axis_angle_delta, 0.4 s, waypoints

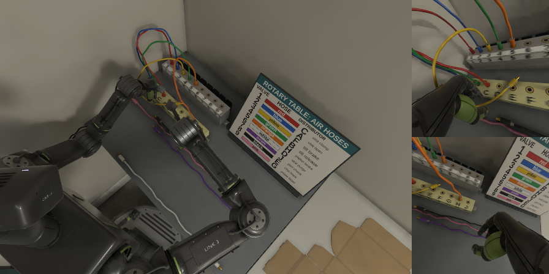R 435 -54 168, -33 30 -90, 83 -36 -43, 12, tips 15 28 125, 15 66 126, 6 44 74, -10 40 66, -22 39 59. L 559 212 88, -5 -13 -99, -88 -47 10, 9, tips 15 -30 124, 16 -63 126, 7 -44 74, -10 -40 66, -21 -39 59. Base. Camera 178 -307 1034, 35 23 -91, 57 -82 1

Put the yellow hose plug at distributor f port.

right position: 0.0 0.0 0.0; rotation: 0.92 0.13 -0.36 0.1; gripper: 1.2; thumb: 0.0 0.0 0.0; index: 0.0 -0.1 0.1; middle: 0.0 0.0 -0.1; little: 0.0 0.0 0.0
left position: 0.1 0.4 -2.0; rotation: 0.07 0.05 -1.00 4.8; gripper: 0.2; thumb: 0.0 -0.2 0.0; index: 0.0 0.4 -0.1; middle: 0.0 0.1 -0.1; ring: 0.0 0.0 0.1; little: 0.0 0.0 0.0
base: 0.0 0.0 0.0
